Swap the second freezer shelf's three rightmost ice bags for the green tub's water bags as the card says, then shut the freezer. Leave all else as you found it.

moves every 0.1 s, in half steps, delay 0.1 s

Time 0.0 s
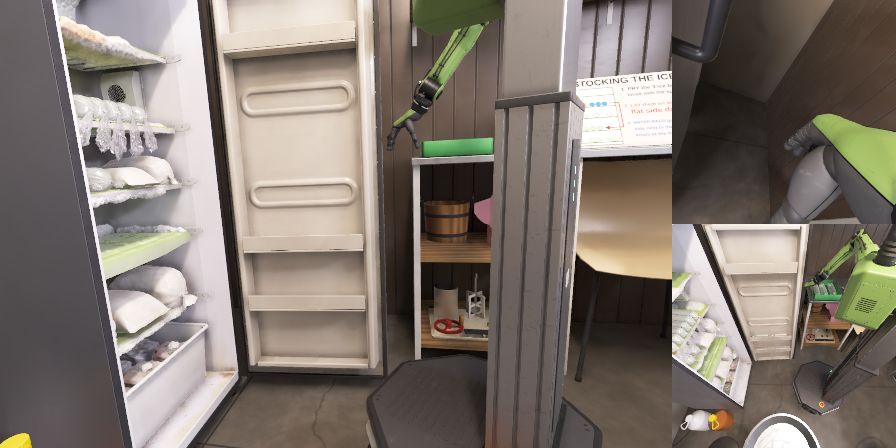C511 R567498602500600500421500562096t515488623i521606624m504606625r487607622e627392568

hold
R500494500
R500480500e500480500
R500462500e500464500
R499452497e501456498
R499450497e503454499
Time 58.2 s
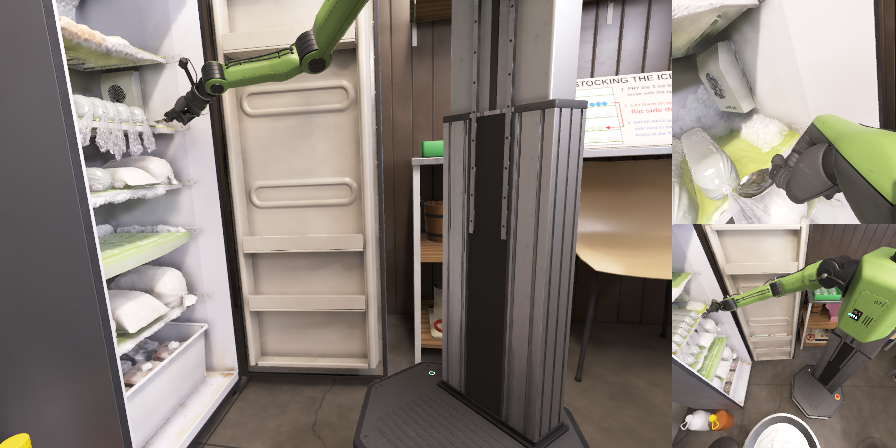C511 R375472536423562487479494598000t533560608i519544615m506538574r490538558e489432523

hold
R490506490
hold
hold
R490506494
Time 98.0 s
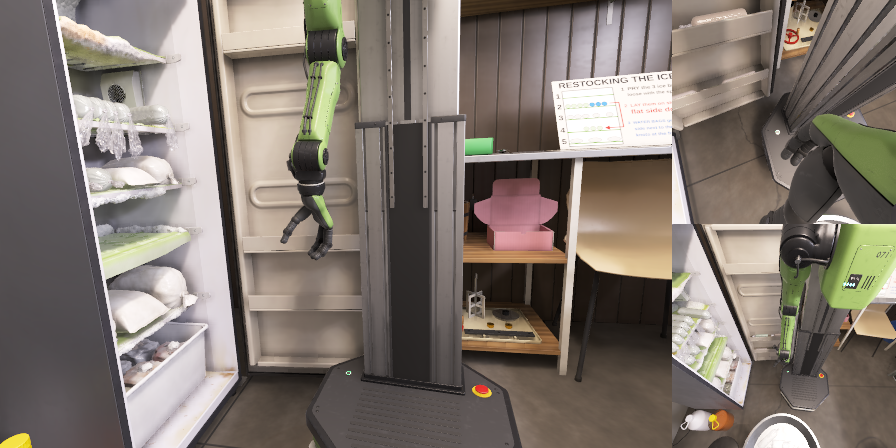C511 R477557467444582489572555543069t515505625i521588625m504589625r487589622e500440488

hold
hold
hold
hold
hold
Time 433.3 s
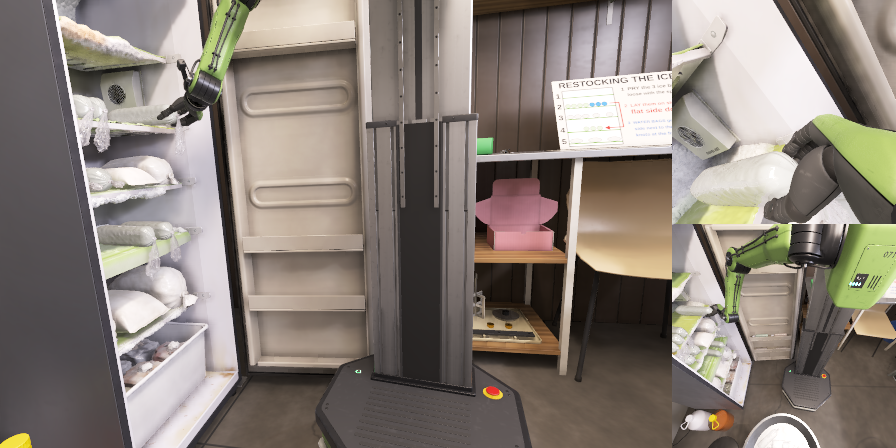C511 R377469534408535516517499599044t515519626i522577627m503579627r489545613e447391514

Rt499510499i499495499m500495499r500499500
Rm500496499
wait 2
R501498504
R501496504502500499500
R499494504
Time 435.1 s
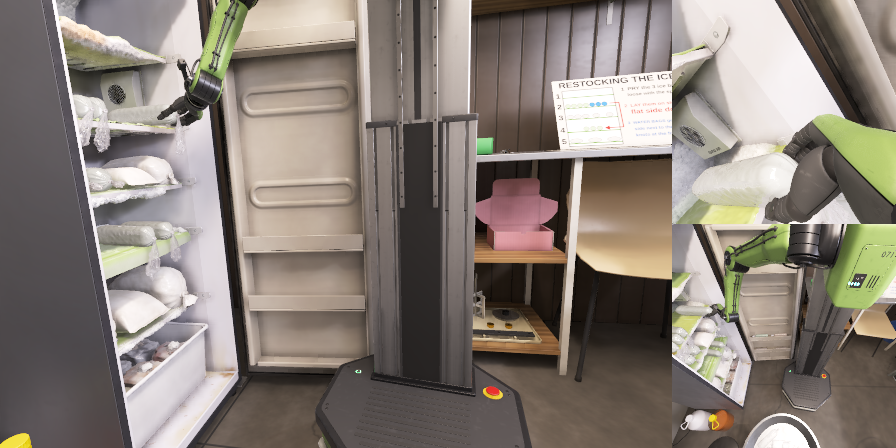C511 R377469534408535515515498599041t514519626i521576626m504573628r489545613e446390515

R496478507505500503500
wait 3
R495476506
hold
hold
R507494496500500500500
hold
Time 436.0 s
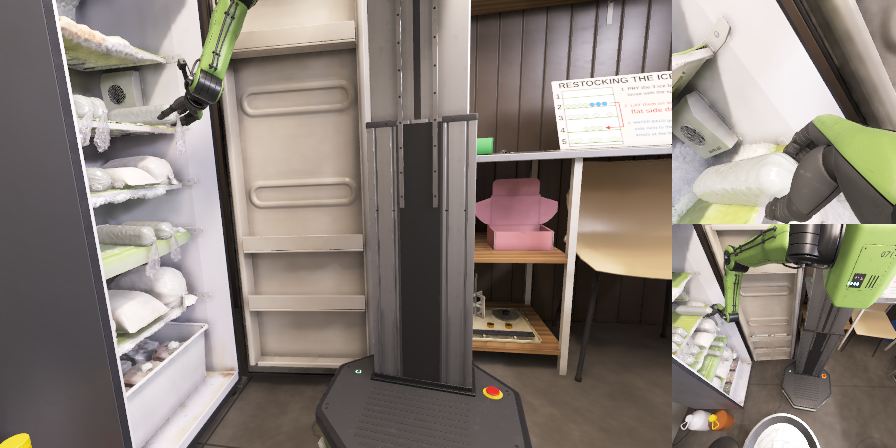C511 R377469534408535515515499599041t514519626i521577626m504574628r489546614e446390515

hold
hold
hold
R506492500503494495500
R506490500505488490500r500499499
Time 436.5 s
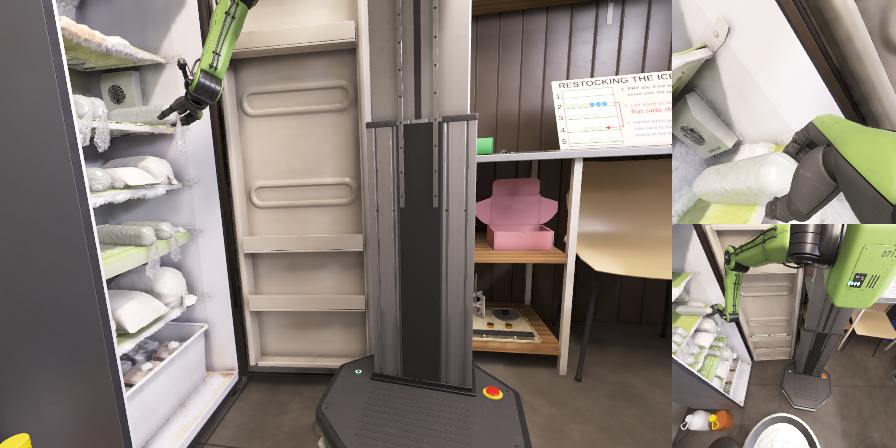C511 R377469534408536514515499599041t514520626i521577626m504574628r489546614e446389515

R506490500509488487500
R506488500513490488500i500495500
hold
R506490500507496496500
hold
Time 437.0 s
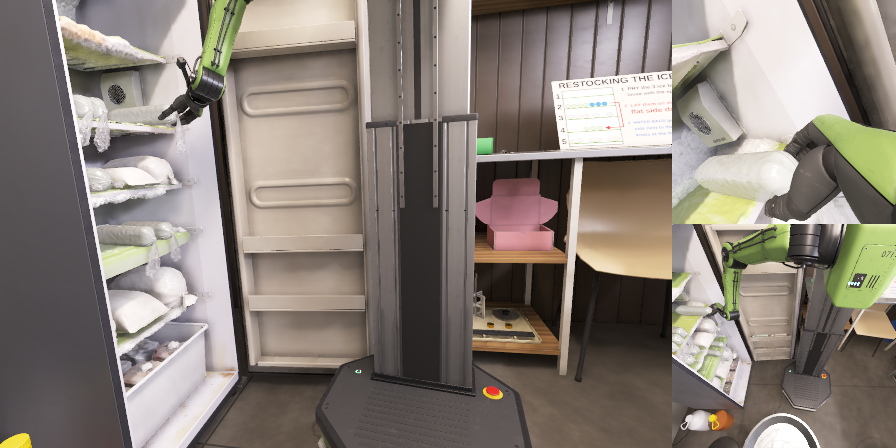C511 R377469534410543510508492599041t515521626i520580627m503575628r488546615e445387515

hold
R506486500513496494500
R506482498522494489500
R506478498528494488500
R506474498528494488500
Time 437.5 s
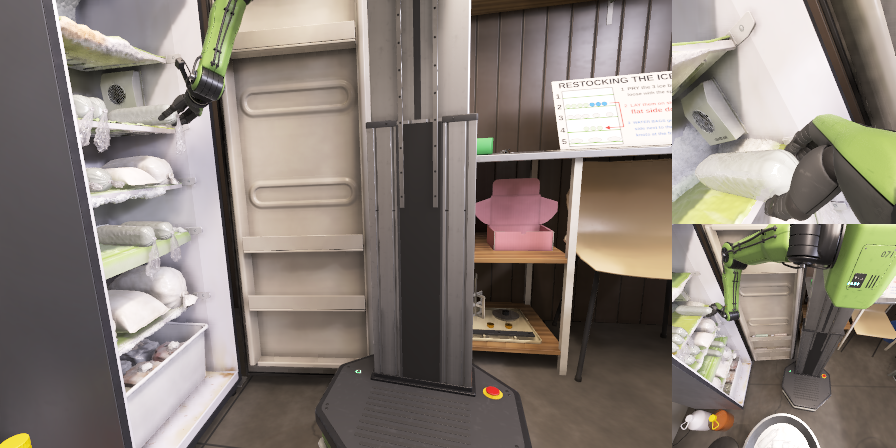C511 R377469533412546512505485599041t516522626i520581627m503575628r488546615e445387515

R506474500522494491500t498507499
R511496495t499509499i500494500
Ri500495500m500496499
hold
hold
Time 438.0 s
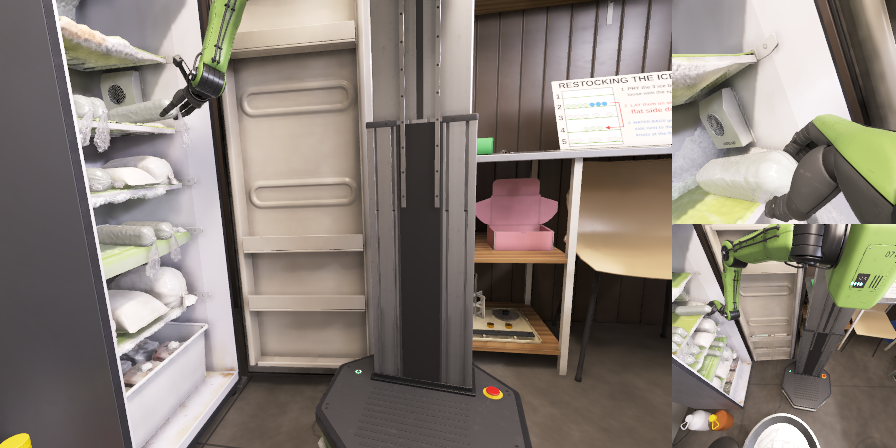C511 R377465533414548515502473596041t515520626i521579627m504574628r489546613e444386514

Rt500510498
R505498496
hold
hold
hold
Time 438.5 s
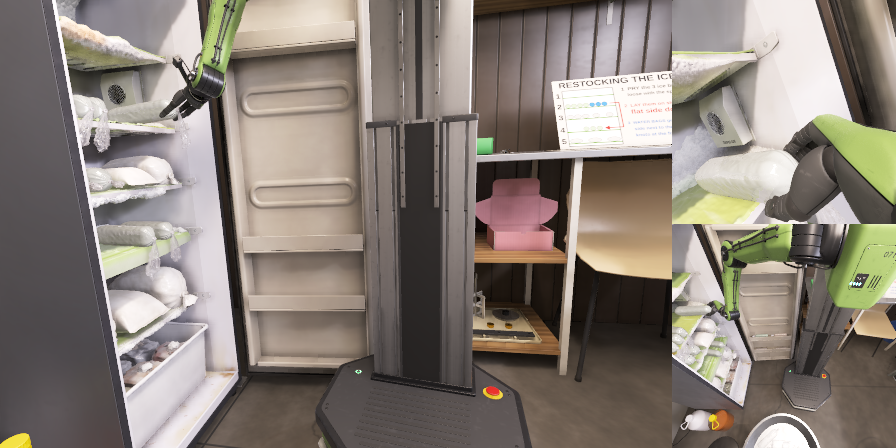C511 R377465533414549515502473596041t515521626i521579627m504574628r488546614e444386514

R508502498492506509500
R515502496487514518500
R519502492484518525500
R519502492484520525500
R521502494487514520500
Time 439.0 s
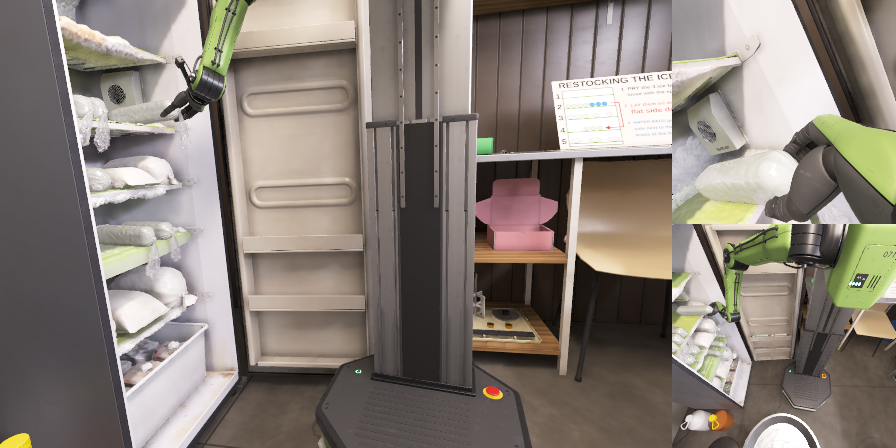C511 R380466532410539519514483598041t514521626i521579627m504574628r489546613e446391515

R525500493491508513500
R531500491495504506500
R535500490497502503500
R535500490496502501500t502510499
R532500489496502501500
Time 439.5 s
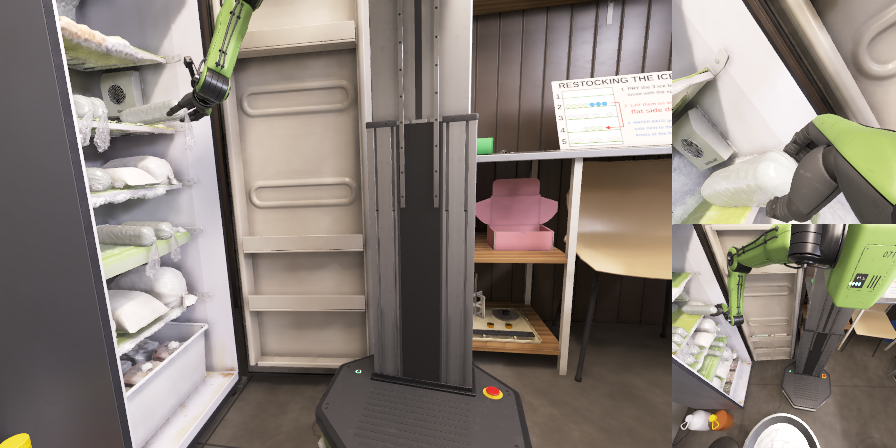C511 R387466531408533522521492597041t514521626i521579627m503575628r489546613e448391516

R532500489496502501500
R533500490496502501500
R527504492494502502500
R521508494494502500500
R511512495494504500500
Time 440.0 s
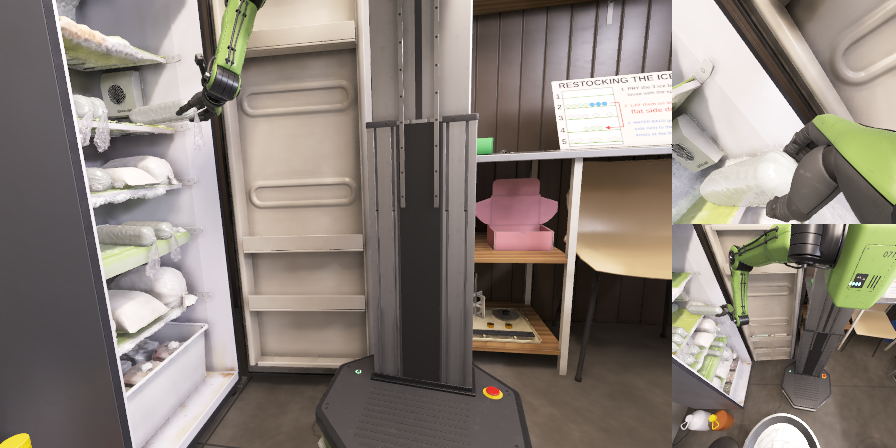C511 R395467528408533523523496597041t514521626i521579627m504575628r489546613e450391518

R505516496494504500500
R501516498494504500500
R502516499494502500500
R502516499493502498500
R502516499495502497500
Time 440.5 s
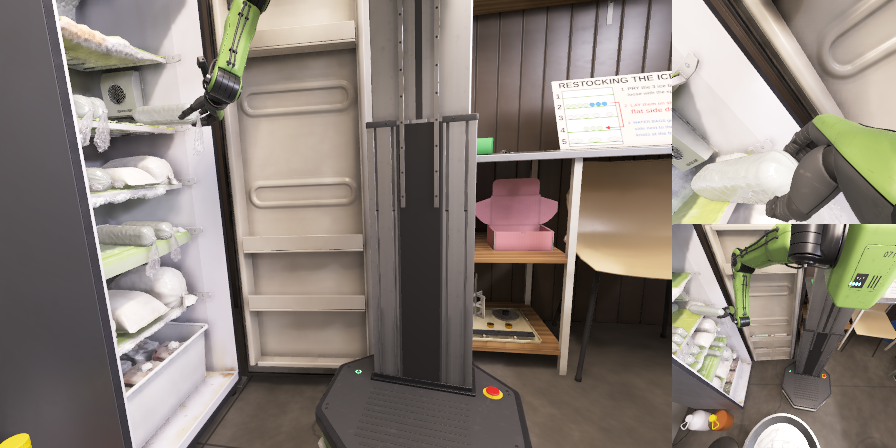C511 R395471528409534523525501597041t514521626i521579627m504575628r488546614e452394518

R500512500
Ri500496500
hold
hold
R502502501
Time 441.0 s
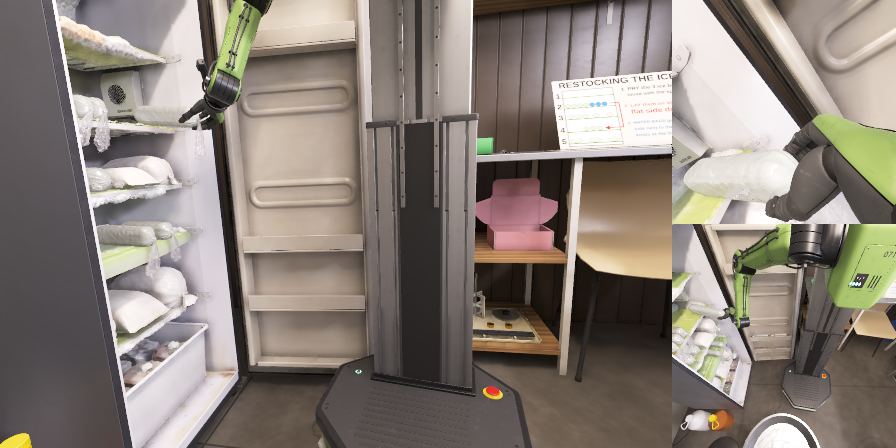C511 R395473528409535523526502597040t515521626i522579627m504575628r488547614e452395517

hold
R503502503
R501502504498500501500
R501502502
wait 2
Rt499492500i500505500m500504500r500500501
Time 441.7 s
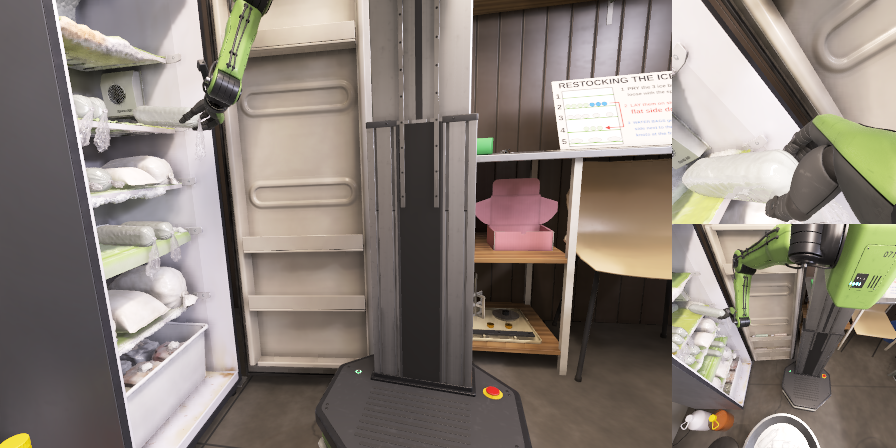C511 R395473528409535523526503597040t515521626i522579627m504575628r488547614e452395518

Rt499491500r500499500
Rt500490500i500506500m500504500r500500499
Rt500491499i500501500m500504500r500500499
Rt499495499i500499500m500504500
Rt499499499i500497500m500502500
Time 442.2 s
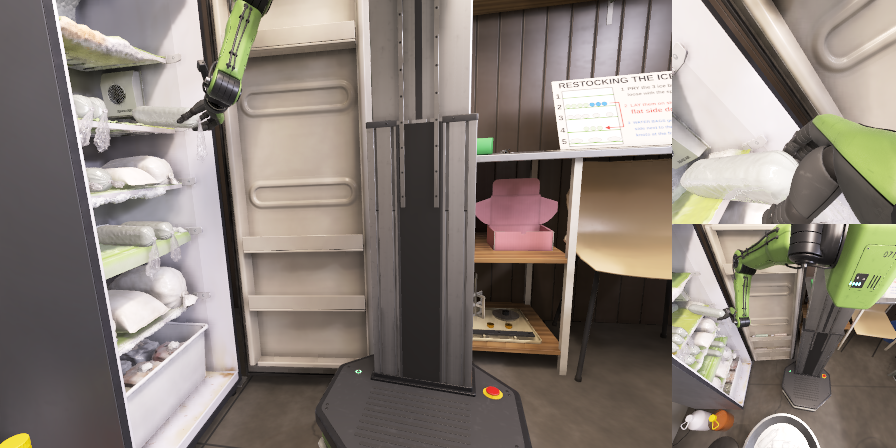C511 R395473528409535523526503597058t514509625i522583627m504581628r488547614e452395518

hold
Rt500502500
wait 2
R498500501502502501500
R492500502
R490498503504502501500
R488498503
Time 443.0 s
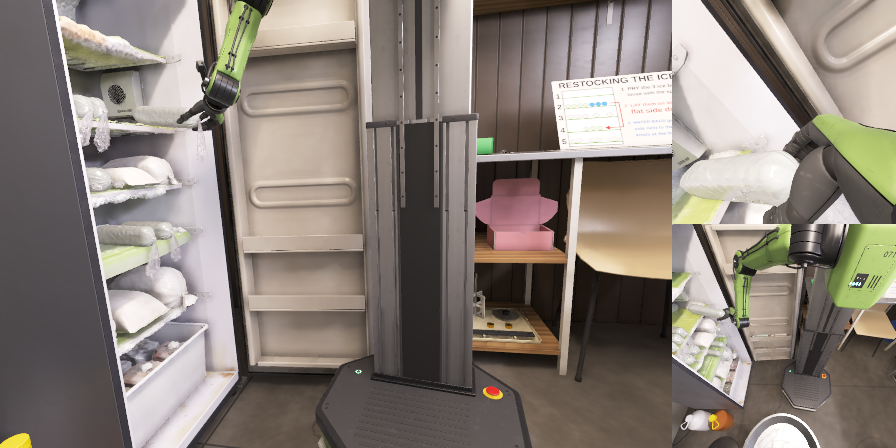C511 R394473529410535525527501596055t513511625i522581627m504581628r488547614e452396517

R490500503502502501500
R490500503502502501500
R490498503
R488498503502502501500
R488498503502502501500
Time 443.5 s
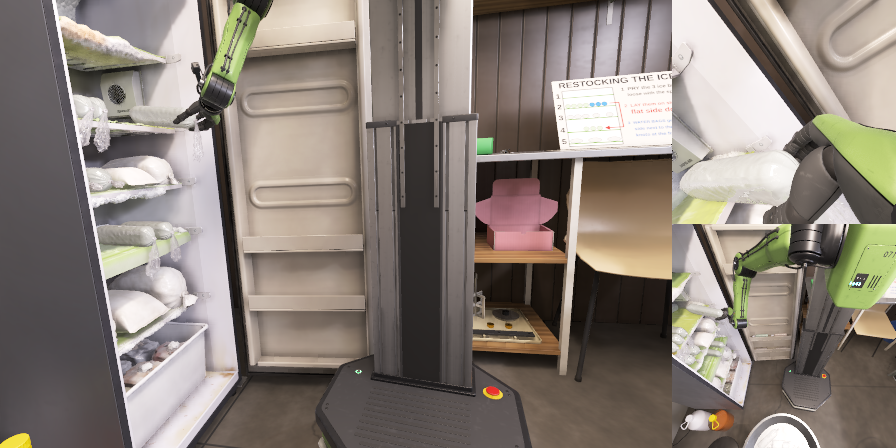C511 R391473530410533527529500596055t513511625i522581627m504581628r488547614e452398516

R491500505502502501500
R490500503502502499500
R490500503502502501500
R490498503502502501500
R490498503
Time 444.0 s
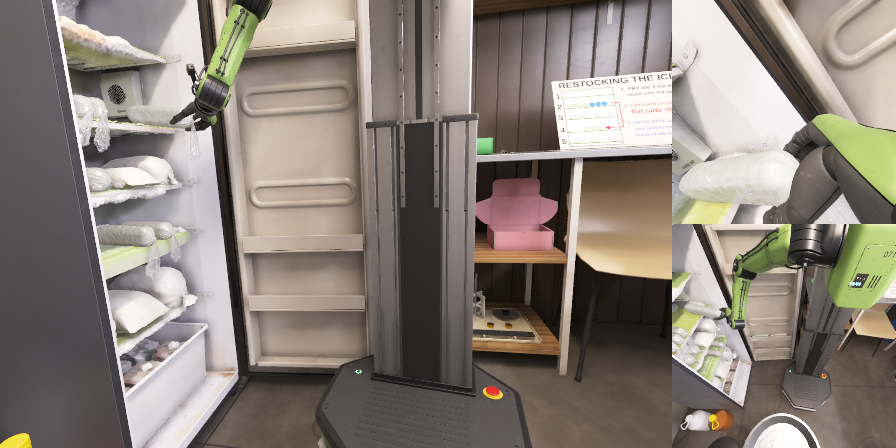C511 R388473531410532529530498595055t513511625i522581627m504581628r488547614e452399514

R492500502
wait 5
R499498498
hold
hold
hold
R498500501
R494500502
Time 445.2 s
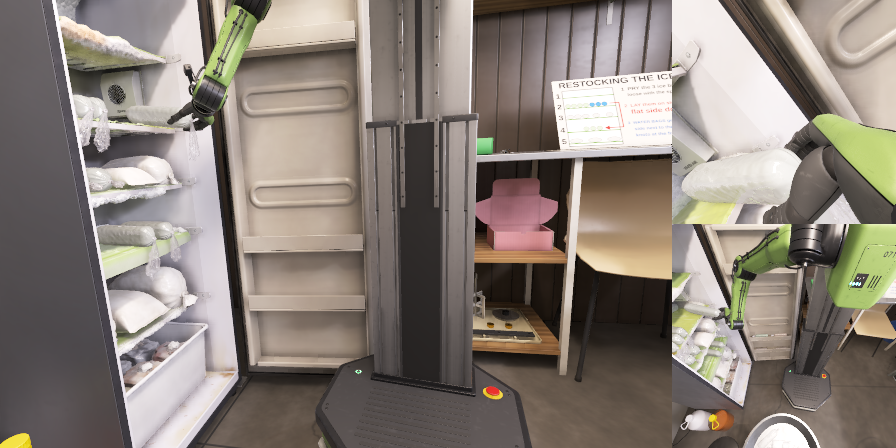C511 R387473531410532530531498595055t513511625i522581627m504581628r488547614e451400514

R492502502
R492502502
R492502502
R492502502
R492502502
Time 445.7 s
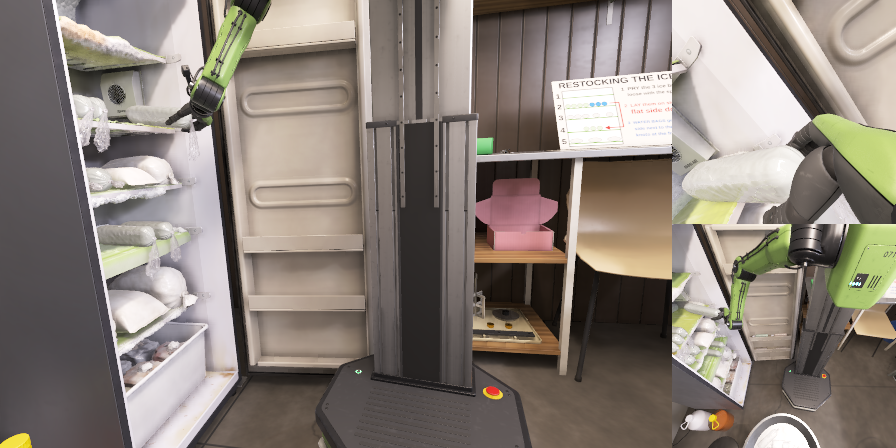C511 R385473532410532530531498595055t513511625i522581627m504581628r488547614e451400513

R494502502
R496500501
hold
hold
hold
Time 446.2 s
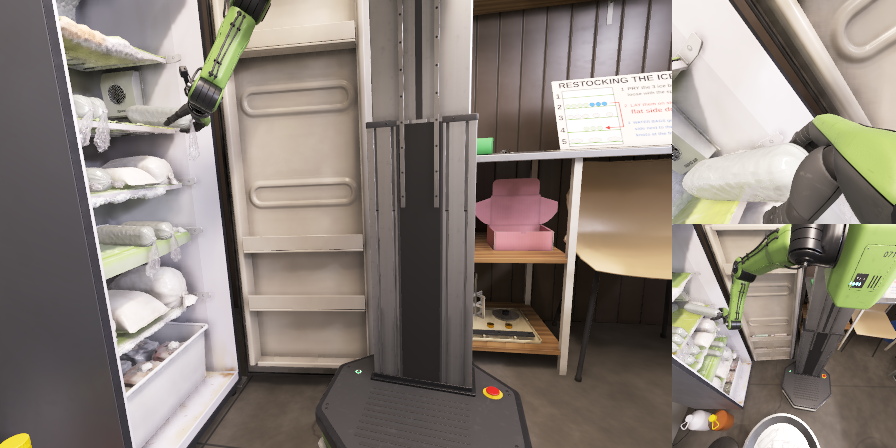C511 R384473532410532530531498595055t513511625i522581627m504581628r488547614e451401513

R496500501
R494498502
R492498502
R493498504
R491498505
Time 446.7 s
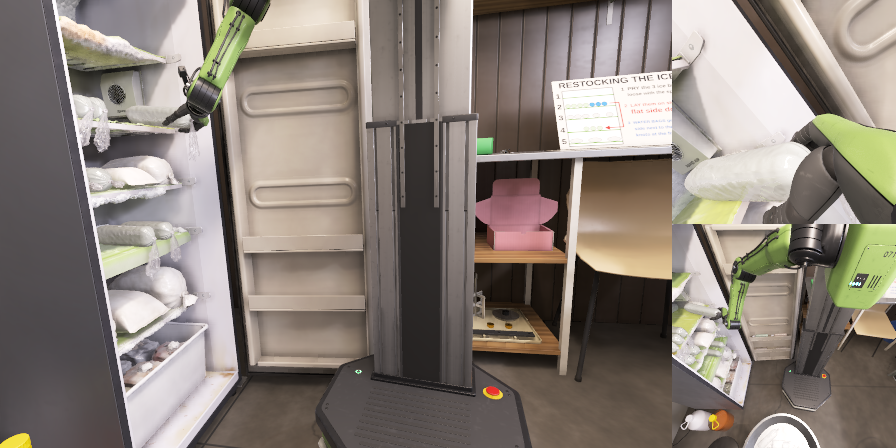C511 R382473533410531530531498595055t513511625i522581627m504581628r488547614e450401512

R490498503
R492498502502500499500
R492496502
R492496502
R492498502
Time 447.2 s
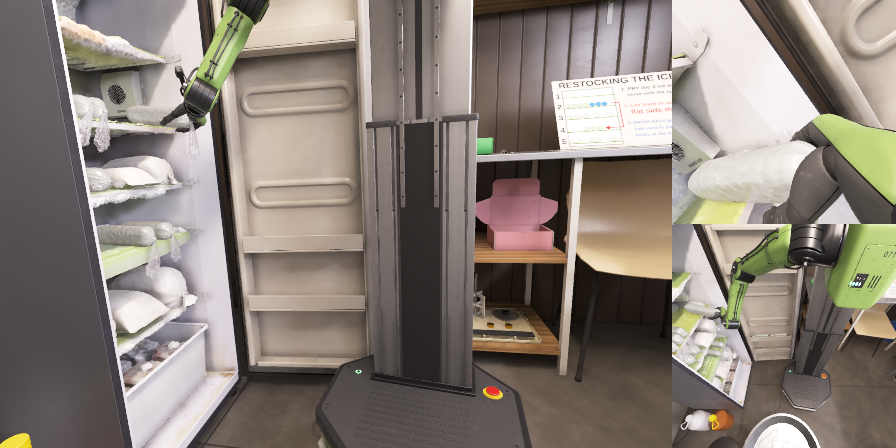C511 R380473533410531530530497595055t513511625i522581627m504581628r488547614e450401512

hold
R498498501
hold
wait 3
Rt501510499i500502499m500499499
hold
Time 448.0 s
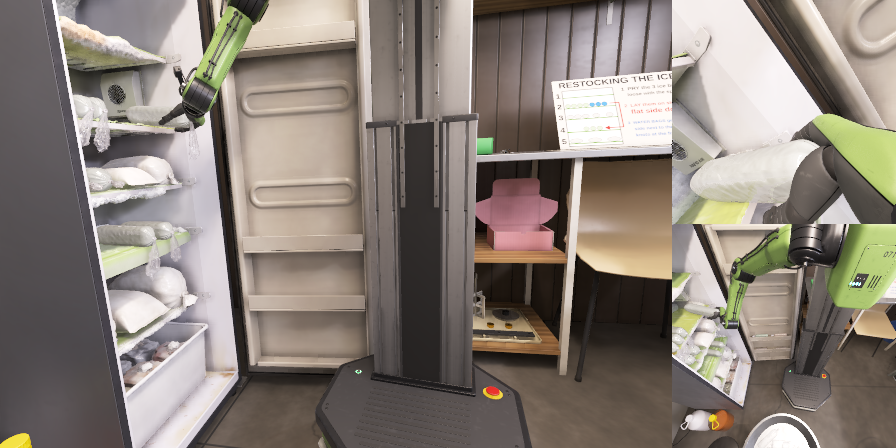C511 R380472534410531530530497595055t513511625i522581627m504581628r488547614e450401511

Rt501509499i500501499
Ri499498500m500499499
Ri499497500
Rt501503500m500498499
Rt501504500
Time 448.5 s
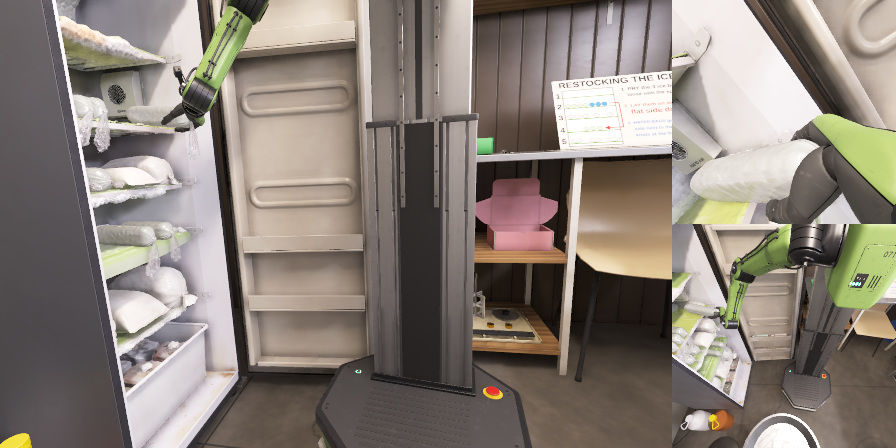C511 R379472534410531530530497595044t514520624i521580626m504579626r488547614e450401511

Rt501505500
Rt501505500
hold
hold
hold
R500498500500500500500
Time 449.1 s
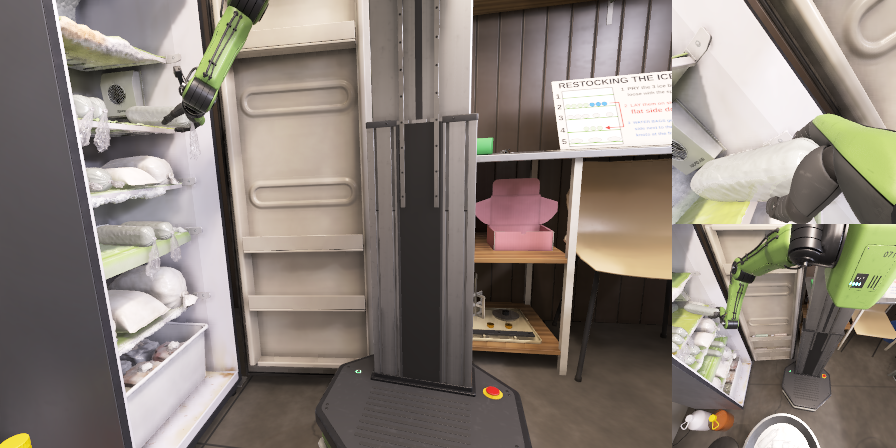C511 R379472534410531530530497595042t515522625i521580626m504578626r488548614e450401512

R500496500
R501494502502500501500
R501494502
Rt500498500
R502498499t500496499i501500499
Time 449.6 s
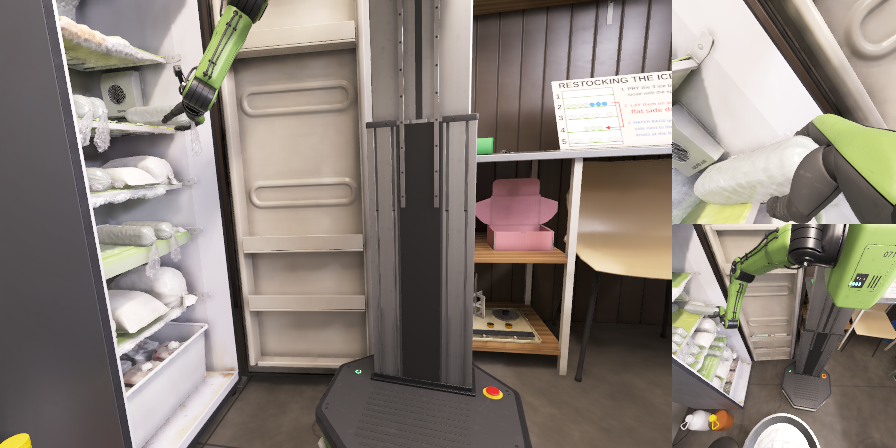C511 R379471534410530530530496595042t515522625i521580626m504578626r488547614e449400512

Rt500495499i501501499
Rt500497499i502501499
Rt500498500i500503499m500503499
hold
Rt500500501i499501500m500503500
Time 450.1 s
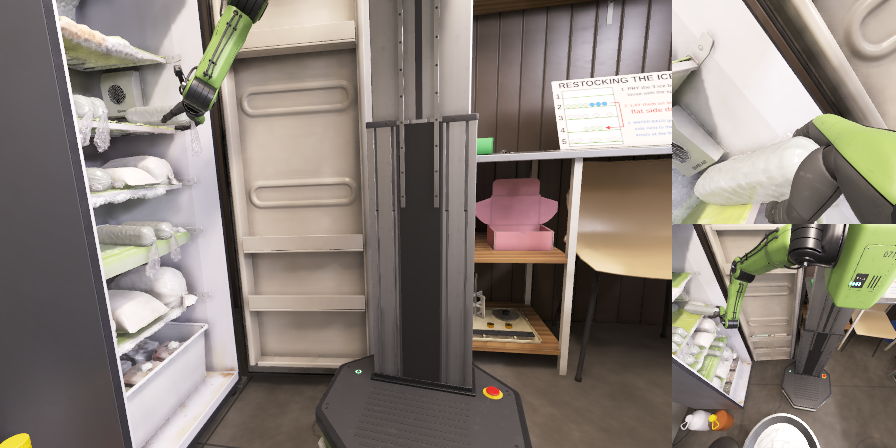C511 R380471534410530530530496595048t514518624i522583625m504580625r488547614e449400512

hold
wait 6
Rr500504502
Rr500505503
hold
Rr500505502
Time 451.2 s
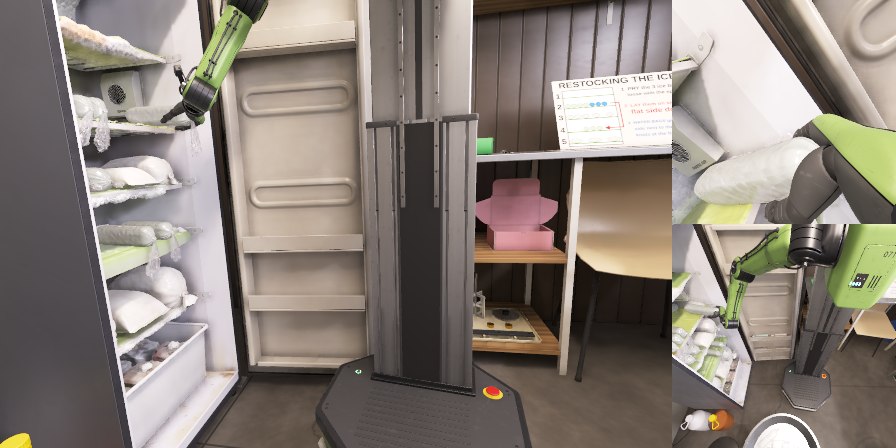C511 R380471534410530530530496595049t514518625i521583625m504582626r488551617e449400512

hold
Rr500504501
Rr500503501
Rr500503500
Rr499503500
hold
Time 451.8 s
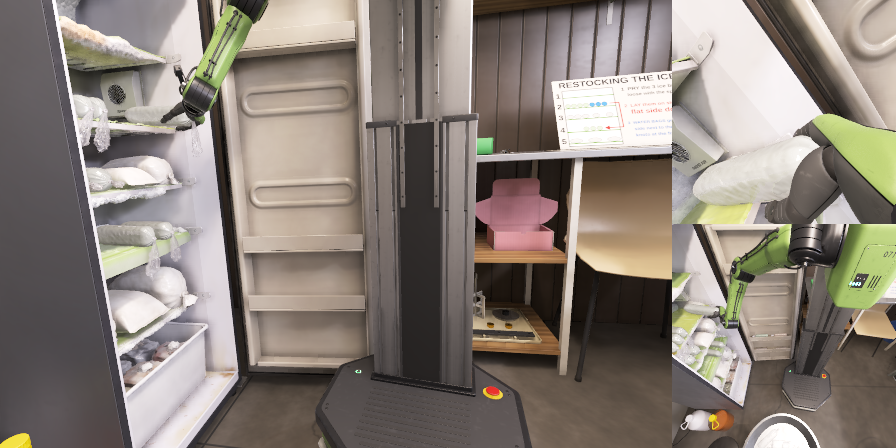C511 R380471534410530530530496595049t514518625i521583625m504582626r488557618e449400512

Rr499503500
Rr499504501
Rr499504501
R500498500r499505502
R500496500502500499500i499499501r500505502
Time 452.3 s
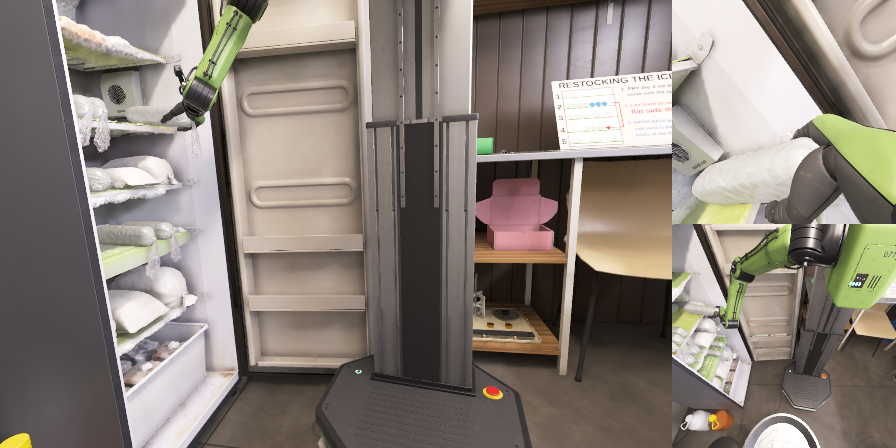C511 R380471534410530530530496595049t514518625i521583625m504582626r486563619e449400512

Rr501505501
R502494499r501504501
Ri500500499r501503500
R500496500502498499500i501502500r500501499
Ri501501500r500499499
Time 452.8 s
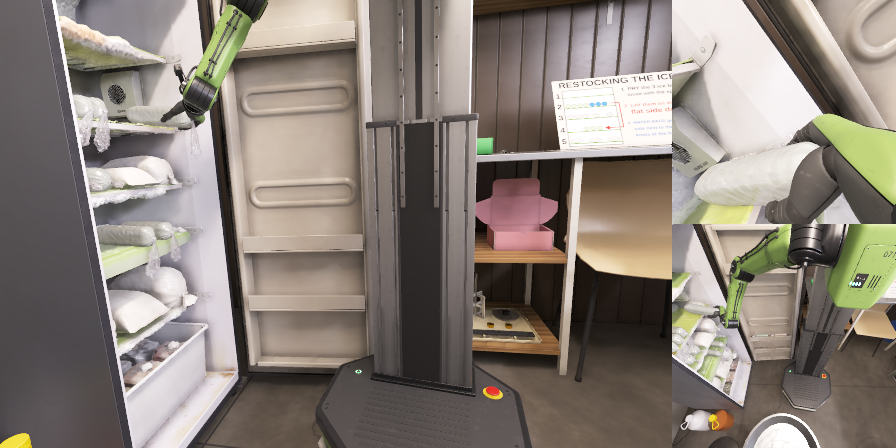C511 R380470534409530530530495595049t514518625i520583626m504582626r487569620e449400512

R500498500500500500500i501500500r500496499
Rr499495499
Rt501502499
Rt501501500i500496500m500495500r501504502
Ri500495500
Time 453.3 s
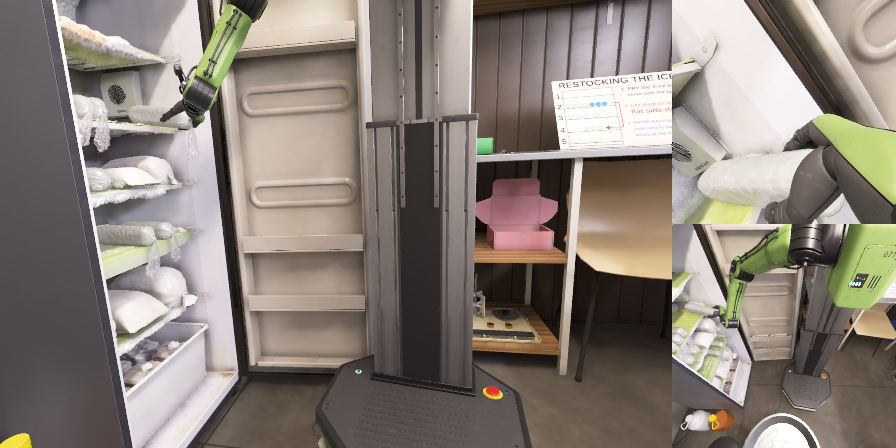C511 R379470534409530530530495595049t514517624i521582626m504581626r486566620e449400512

Rt501500500m500495500
Ri500495500m500495500
Ri500495500m500495500
Ri500499500m500494500
Rt501515498i500494499m500497499r500498500
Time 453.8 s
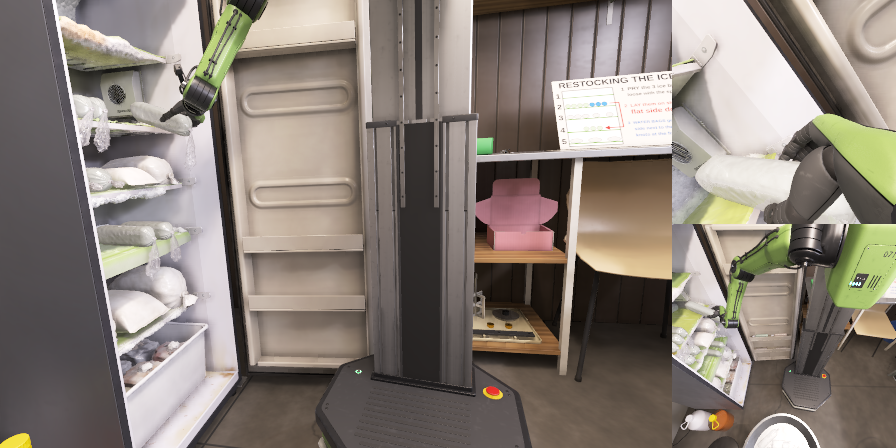C511 R380470534409530530530495595044t515515625i521576626m504573626r487571622e449400512

Rt502529493i499487497m501495498r500496499
Rt504538487i499478494m501490496r501495499
Rt503529489i499482495m500489497r501495499
Rt502517493i500487496m500489497
Rt497483509i501505504m500500503r499497501
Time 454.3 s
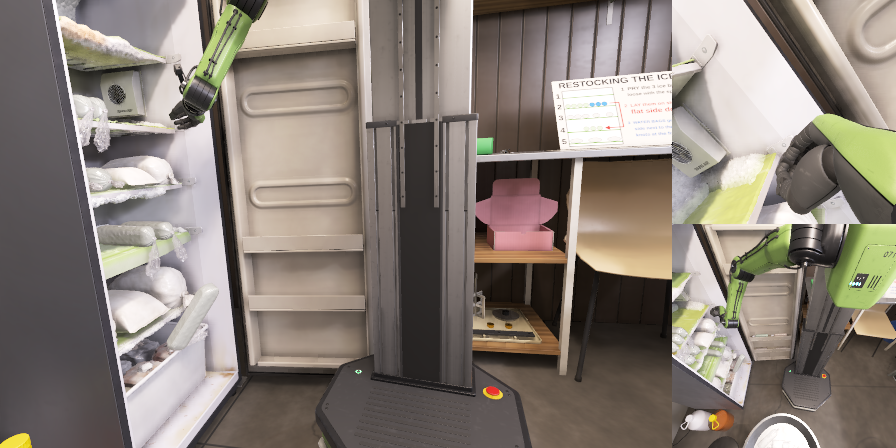C511 R379470534409530530530495595000t517551615i520559622m504561622r488565621e449400512

Rt498483509m500501503r499497501
Rt498487507i500503502m500501503
Rt499498503i500497501m500497501r500495500
Rt500503500m500496500r500495500
Rt500504500i500496500m500495500r500495500
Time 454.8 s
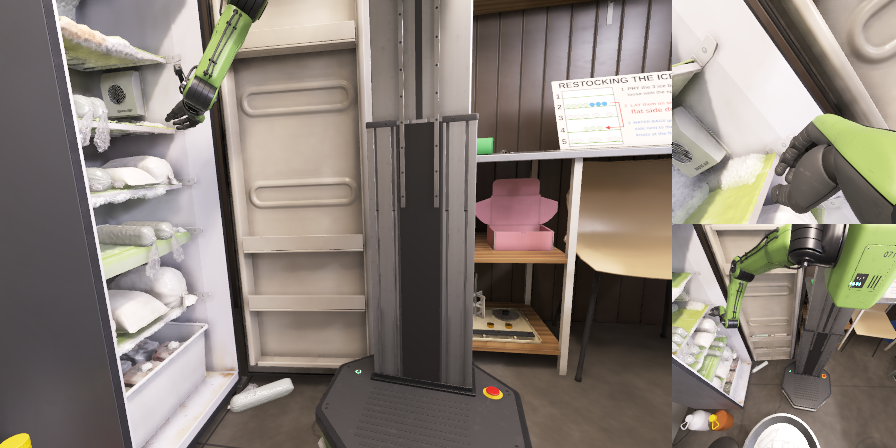C511 R379470534409530530530495595008t515537625i521560626m504559625r487559622e449400512

Rt500505500i500494500m500495500r500495500
Ri500494500m500496500r500495500
Rt500504500i500495500m500495500r500495500
Rt500503499i500496499m500499500r500496500
R502498499t502517493i499490496m500496498
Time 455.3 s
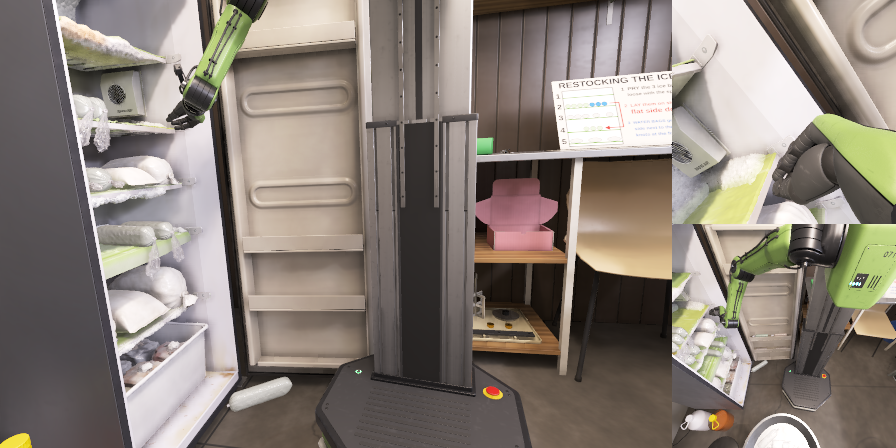C511 R379470534409530530530495595000t515542624i521553626m504553625r487552622e449400512

R502494499502500499500t504529486i498483492m500493496
R502490499504500499500t504531483i498482491m500492495
R502488499504498499500t504521490i500486494m500495498
R503488497504498501500t504512495i503491497m501498499
R503488497506500500500t502501499i500497499m501500501
